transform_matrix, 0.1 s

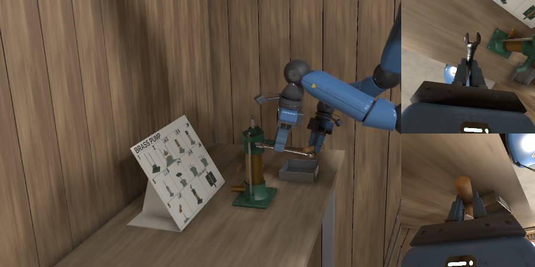R 458 -416 840, 22 32 -92, -82 57 0, 22. L 458 197 1045, 25 -2 -97, 25 -97 8, 13. Base. Camera 126 1576 1497, 37 -89 -27, -93 -37 -6
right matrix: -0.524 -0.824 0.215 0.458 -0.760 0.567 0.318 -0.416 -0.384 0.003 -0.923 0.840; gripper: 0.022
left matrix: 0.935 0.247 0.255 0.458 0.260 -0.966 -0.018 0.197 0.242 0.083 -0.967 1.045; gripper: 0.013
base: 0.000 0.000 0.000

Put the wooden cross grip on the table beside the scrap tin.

right matrix: -0.526 -0.823 0.215 0.456 -0.762 0.568 0.311 -0.423 -0.378 0.000 -0.926 0.819; gripper: 0.000
left matrix: 0.935 0.247 0.254 0.458 0.260 -0.966 -0.018 0.198 0.241 0.083 -0.967 1.045; gripper: 0.000
